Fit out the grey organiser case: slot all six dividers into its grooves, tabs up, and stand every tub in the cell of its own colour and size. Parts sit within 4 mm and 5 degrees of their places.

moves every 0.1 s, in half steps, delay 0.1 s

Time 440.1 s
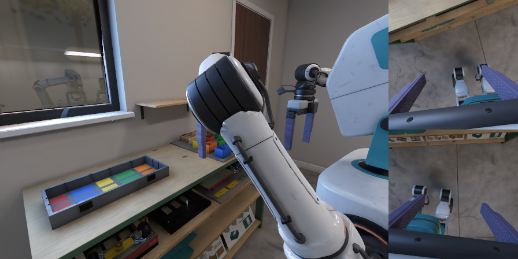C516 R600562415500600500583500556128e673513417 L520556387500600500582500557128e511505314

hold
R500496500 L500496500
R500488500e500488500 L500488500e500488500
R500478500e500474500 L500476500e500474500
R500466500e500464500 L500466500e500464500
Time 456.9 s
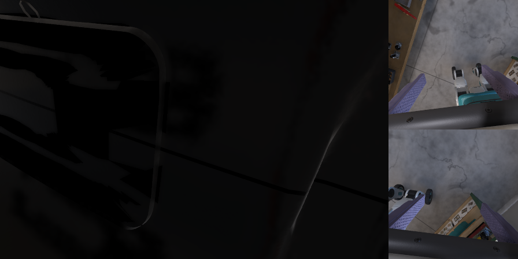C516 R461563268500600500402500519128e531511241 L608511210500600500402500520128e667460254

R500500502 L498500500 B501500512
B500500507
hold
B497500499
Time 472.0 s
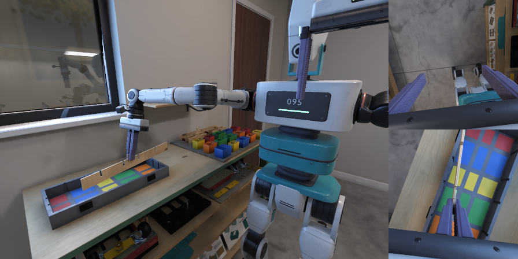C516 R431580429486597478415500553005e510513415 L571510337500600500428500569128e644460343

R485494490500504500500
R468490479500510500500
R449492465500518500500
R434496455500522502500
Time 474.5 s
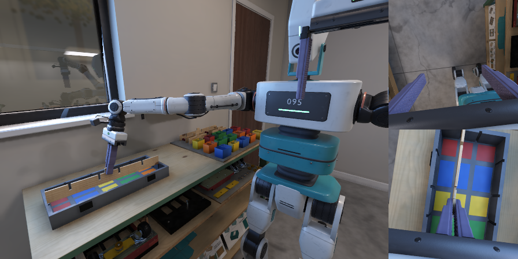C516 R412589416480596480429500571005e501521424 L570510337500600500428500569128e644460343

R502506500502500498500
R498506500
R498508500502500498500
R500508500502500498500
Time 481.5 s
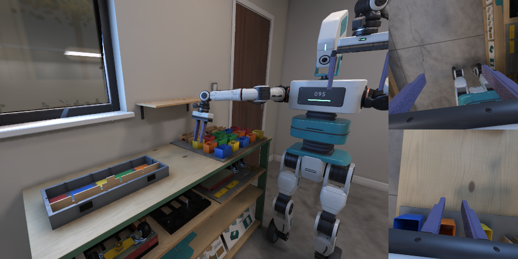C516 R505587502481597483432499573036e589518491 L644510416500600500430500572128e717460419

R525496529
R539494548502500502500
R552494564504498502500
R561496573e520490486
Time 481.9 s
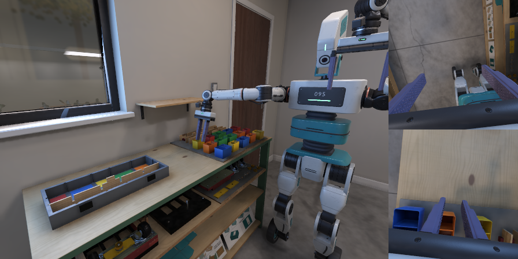C516 R512586511480597484432498573036e593517488 L644510416500600500430500572128e717460419

R564496577502498502500e513488491
R564496581e509488495
R564496583504500500500e502490500
R563498585504500500500
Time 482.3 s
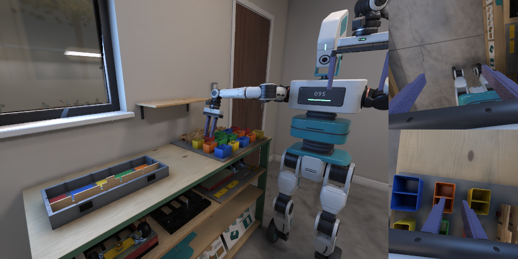C516 R526585528478596485431496572036e595515487 L644511416500600500430500572128e717460419

R561498585504498500500
R559500585504498500500
R557500586504500502500
R549500592504500502500
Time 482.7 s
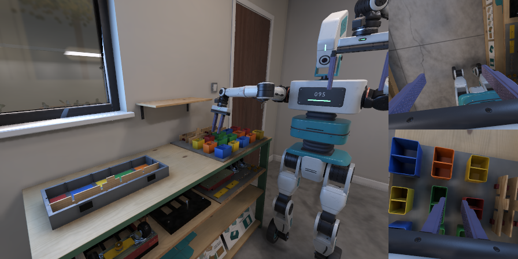C516 R541585549476596487431492572036e591514491 L644510416500600500430500572128e717460419

R534502596e446494551
R510502598504498500500e439496568
R488502599504498502500e438502578
R468504597504500502500e443504581
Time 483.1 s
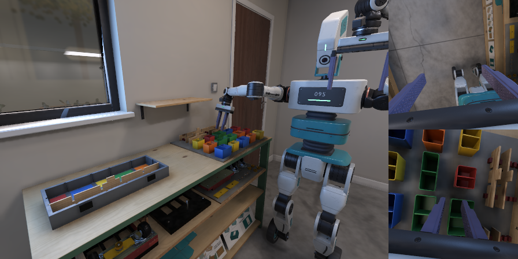C516 R544585571474596488430490571036e578513505 L644510416500600500430500572128e717460419

R454504594504500502500
R443502586504500502500
R433502579504500502500
R426504575
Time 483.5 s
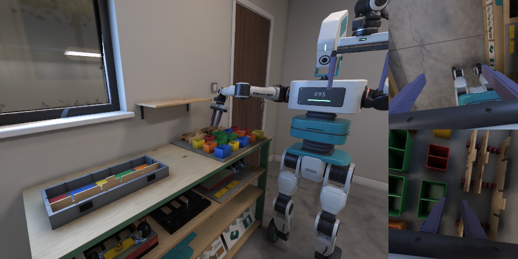C516 R532586590474596490430488570036e568515524 L644510416500600500430500572128e717460419

R424504570
R423504564502500504500
R426506557e489508571
R444514538e495506552
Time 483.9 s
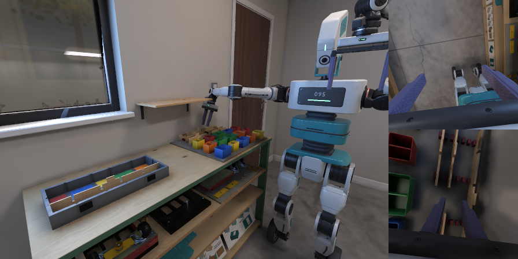C516 R518587603473596491429487570036e564518542 L644510416500600500430500572128e717460419

R464518520
R479512506502500502500
hold
hold
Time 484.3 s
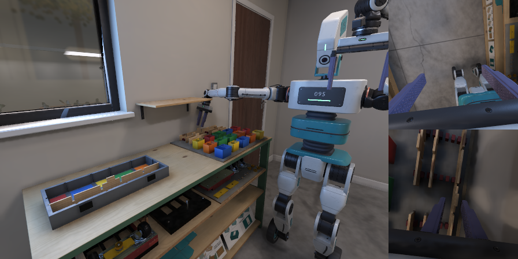C516 R511590608473596491429486569036e563519547 L644510416500600500430500572128e717460419

R500500498
R498502498
R496512498
R494522497
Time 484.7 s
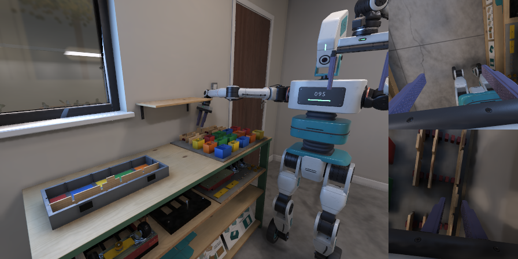C516 R511590607472596491430486570036e563519546 L644510416500600500430500572128e717460419

R492532497
R488536497
R488534497
R492528499
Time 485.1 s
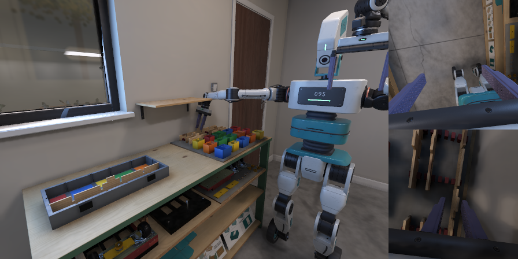C516 R508598607472596491429486569036e563523547 L644510416500600500430500572128e717460419

R496516500
R500504500
hold
R500498498500500502464
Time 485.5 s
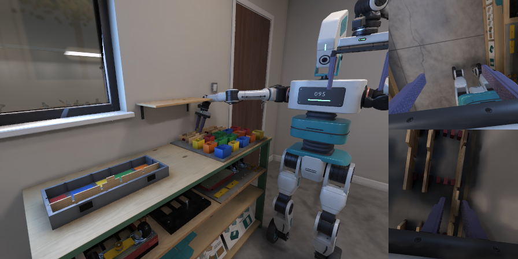C516 R508600607472596491430486570036e563524547 L644510416500600500430500572128e717460419

hold
hold
hold
hold
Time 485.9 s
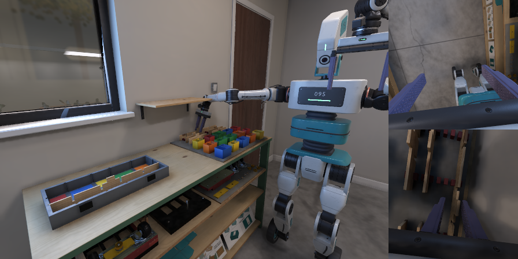C516 R508600606471595491430485570031e563524547 L644510416500600500430500572128e717460419

hold
R502502498
hold
hold
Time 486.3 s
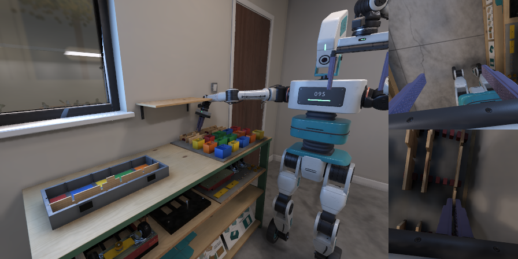C516 R508600607471595491430485570005e563524548 L644510416500600500430500572128e717460419

hold
hold
R502486498
R502470498
R504454496498500498500
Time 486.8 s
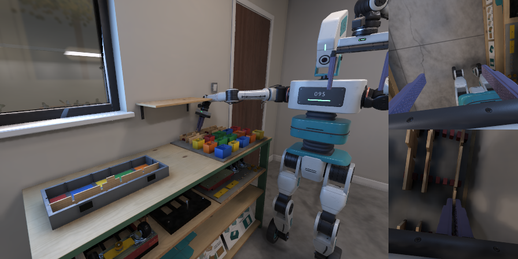C516 R508598607471595491430485570005e563523547 L643510416500600500430500572128e717460419

R507450493495500493500
R513440487489500487500e502464516
R522434482486500484500
R528448481489500489500
